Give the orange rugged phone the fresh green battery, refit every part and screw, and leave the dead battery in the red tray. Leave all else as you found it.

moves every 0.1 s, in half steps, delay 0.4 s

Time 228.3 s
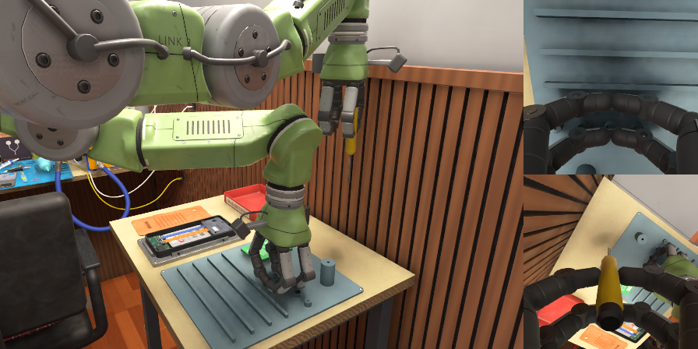C520 R532539407499600500461500408011t518486630i518513630m482506629r482494629e487504350 L505596383494600497447500585000t518507630i518494630m482492630r482508631e432525378

L498502500
hold
hold
hold
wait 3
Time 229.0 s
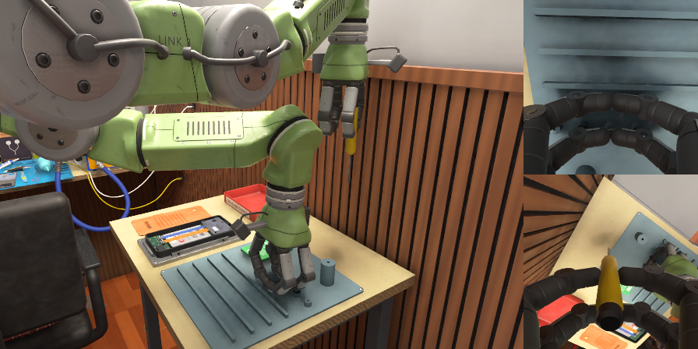C520 R532539407499600500461500408011t518486630i518513630m482506629r482494629e487504350 L505597383494600497447500585000t518507630i518494630m482492630r482508630e432525378

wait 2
Li500501499
Lt501500500i500499500m500501499r500499499
Lt500502500i500497500m500498500r500501500
Lt500504500i500496500m500497500r500503500
hold
Lt500502501i500497501
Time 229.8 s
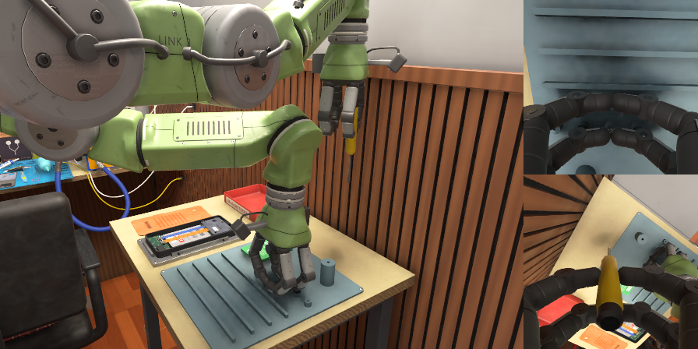C520 R532539407499600500461500408011t518486630i518513630m482506629r482494629e487504350 L505597383494600497447500585000t518507630i518494630m482492630r482508630e432525378

L498494498
L498476500
L492462508
L473466539
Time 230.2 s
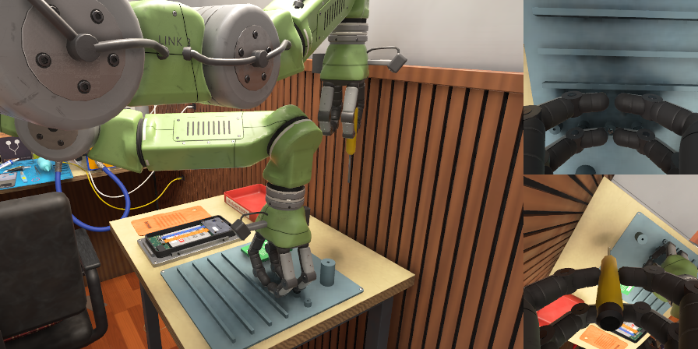C520 R532539407499600500461500408011t518486630i518513630m482506629r482494629e487504350 L505597383494600496447500585004t518511630i518490630m482490630r482511630e432525378

L454480571
L444490589
L440496596
L439498598
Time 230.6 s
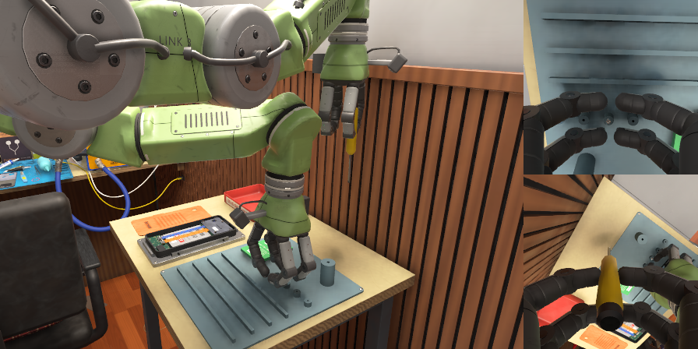C520 R532539407499600500461500408011t518486630i518513630m482506629r482494629e487504350 L503591387495600497447500585006t518511631i518489631m482489630r482511631e429525379

L440498596
L440496596
L444496593
L450498581
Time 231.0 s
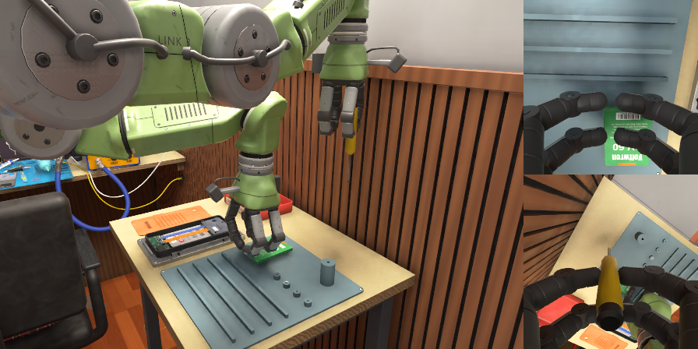C520 R532539407499600500461500408011t518486630i518513630m482506629r482494629e487504350 L493590404495600496447501585006t518511631i518489631m482489630r482511631e422527384

L458498567
L467498551
L475500539
L483506522
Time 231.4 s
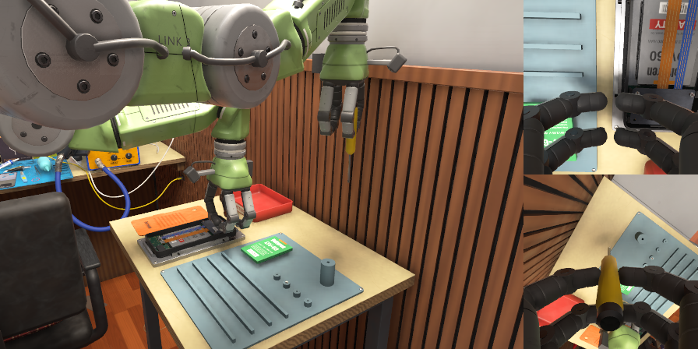C520 R532539407499600500461500408011t518486630i518513630m482506629r482494629e487504350 L481589424495600496447501585006t518511631i518489631m482489630r482511631e415527390

L492510508
L498508500
hold
hold
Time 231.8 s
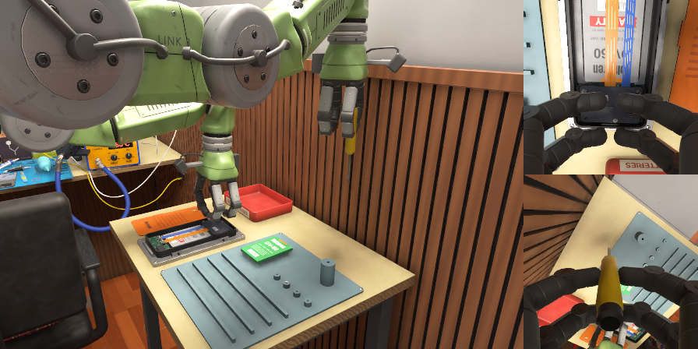C520 R532539407500600500461500408011t518486630i518513630m482506629r482494629e487504350 L474589435495600496447500585006t518511631i518489631m482489630r482511631e413527394

hold
hold
L498508498
L498516498
L498516498
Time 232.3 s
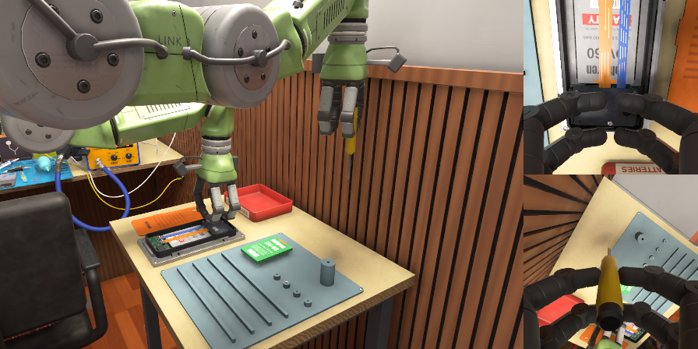C520 R532539407500600500461500408011t518486630i518513630m482506629r482494629e487504350 L474591435494600496447500585006t518511631i518489631m482489630r482511631e413528394

L498508498
L498502498
L498500498
hold
hold
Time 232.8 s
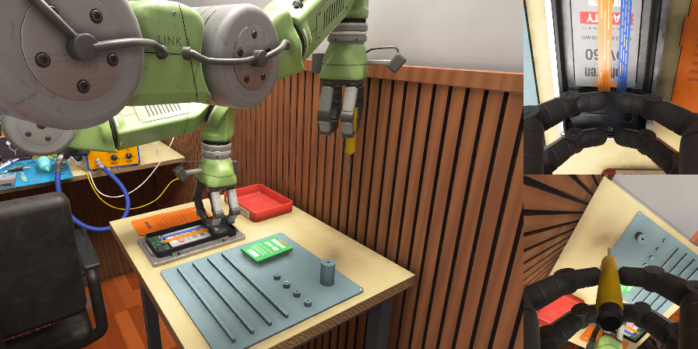C520 R532539407500600500461500408011t518486630i518513630m482506629r482494629e487504350 L474594435494600496447500585006t518511631i518489631m482489630r482511631e413529394

Lt500496500i500503500m500502500r500497500
Lt500494500i500505500m500505500r500495500
Li500505500
Lt500496500i500505500m500505500r500495500
Lt500499498i500503498m500502498r500497498
